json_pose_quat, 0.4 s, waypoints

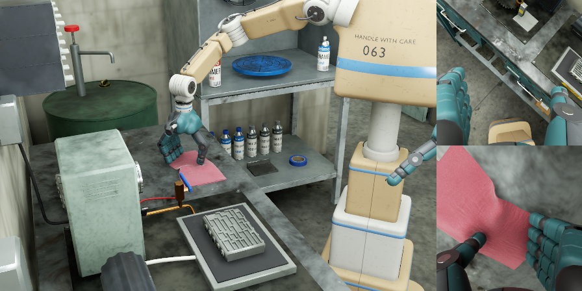R 261 -647 27, 1 -1 -100, -2 -100 1, 80, tips 0 -59 180, 43 47 183, 14 47 183, -14 47 183, -43 47 183. L 595 176 248, 53 -21 -82, -6 -98 21, 156, tips 0 97 180, 43 -93 183, 14 -93 183, -14 -93 183, -43 -93 183. Camera 1656 127 837, -82 -38 -44, -41 91 -2
{"right": {"position": [0.261, -0.647, 0.027], "rotation": [0.004, 1.000, -0.009, 0.004], "gripper": 0.080, "thumb": [0.000, -0.059, 0.180], "index": [0.043, 0.047, 0.183], "middle": [0.014, 0.047, 0.183], "ring": [-0.014, 0.047, 0.183], "little": [-0.043, 0.047, 0.183]}, "left": {"position": [0.595, 0.176, 0.248], "rotation": [0.109, 0.954, 0.000, 0.279], "gripper": 0.156, "thumb": [0.000, 0.097, 0.180], "index": [0.043, -0.093, 0.183], "middle": [0.014, -0.093, 0.183], "ring": [-0.014, -0.093, 0.183], "little": [-0.043, -0.093, 0.183]}}

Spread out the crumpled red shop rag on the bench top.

{"right": {"position": [0.261, -0.654, 0.024], "rotation": [0.006, 1.000, -0.009, 0.004], "gripper": 0.099, "thumb": [0.000, -0.066, 0.180], "index": [0.043, 0.055, 0.183], "middle": [0.014, 0.055, 0.183], "ring": [-0.014, 0.064, 0.183], "little": [-0.043, 0.065, 0.183]}}
